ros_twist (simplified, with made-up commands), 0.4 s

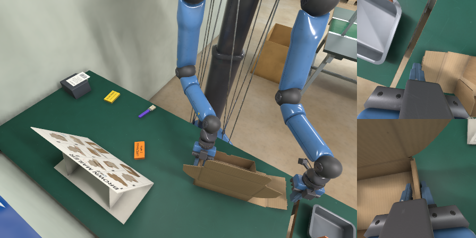R 484 -103 36, 53 -10 -84, -18 -98 1, 26. L 560 292 53, 15 -3 -99, -18 -98 1, 0. Base. Camera 859 -193 841, -63 -3 -78, -11 99 5

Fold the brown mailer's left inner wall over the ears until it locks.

right_twist: {linear: {x: 0.000, y: 0.000, z: 0.000}, angular: {x: 0.00, y: 0.00, z: 0.00}}
right_gripper: {position: 0.026}
left_twist: {linear: {x: 0.006, y: 0.011, z: -0.055}, angular: {x: 0.00, y: -0.02, z: 0.00}}
left_gripper: {position: 0.000}
cmd_vel: {linear: {x: 0.000, y: 0.000}, angular: {z: 0.000}}
